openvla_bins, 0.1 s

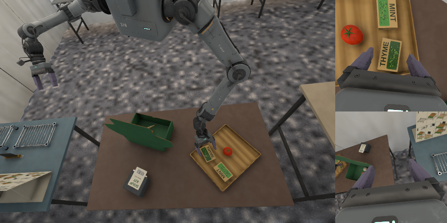R -682 -145 938, 19 96 22, -96 14 23, 94. L 251 248 1049, 32 85 41, -92 38 -7, 94. Base. Camera 1107, -14 -52 -84

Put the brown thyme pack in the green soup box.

128 128 128 128 128 128 255 129 133 132 128 128 128 241 128 128 128
